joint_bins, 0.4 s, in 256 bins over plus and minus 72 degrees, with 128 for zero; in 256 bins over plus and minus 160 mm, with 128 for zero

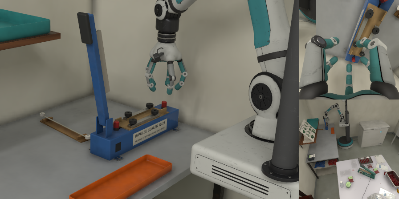R joints 16 16 109 0 55 16, 530 -131 995, 0 0 -100, 86 -52 0, 76, tips 0 -53 147, 41 -14 147, 25 35 147, -25 35 147, -41 -13 147. Torso joints 650. Base. Camera -454 1107 1498, 61 -72 -33, -75 -66 5

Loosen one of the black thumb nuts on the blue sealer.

128 131 126 128 127 185 73 128 139 127 120 131 128 123 122 128 132 122 128 136 131 128 128 128 128 128
